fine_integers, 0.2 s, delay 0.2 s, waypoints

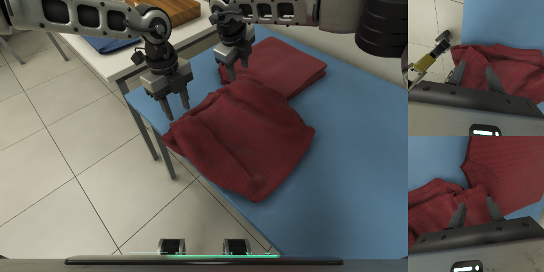R 599 -107 902, 19 -28 -94, 66 -67 34, 46. L 448 71 886, -15 -14 -98, 69 -73 0, 46. Base. Head 0 56. Camera 111 0 1262, 56 0 -83, 0 -100 0
59928,-10652,90193,25955,10533,1072,4617,44823,7120,88639,28366,11307,-2924,4615,0,0,0,13,9790

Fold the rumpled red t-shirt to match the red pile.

60050,-10528,89695,26043,10545,1060,4617,44826,7127,88238,28307,11333,-2992,4615,1,4,2,13,9782
